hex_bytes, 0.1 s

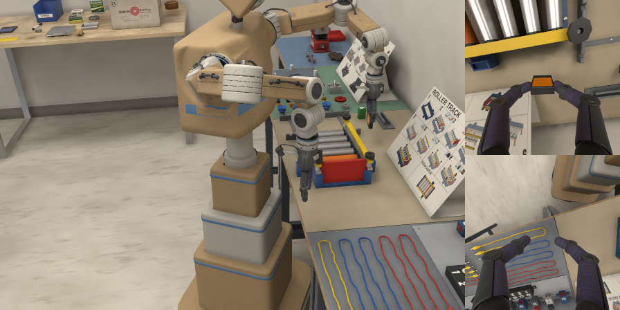R 166 809 1169, 0 100 0, 29 0 96, 40, tips 0 -29 146, 0 28 146. L 482 861 1719, 0 100 1, 6 -1 100, 31, tips 0 24 145, 0 -24 146. Base. Camera 995, -3 50 86, 100 5 0

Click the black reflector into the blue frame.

800800800800800800ADB8008008008008008008306C17FE8038067BFDE3800800800800800800800800800
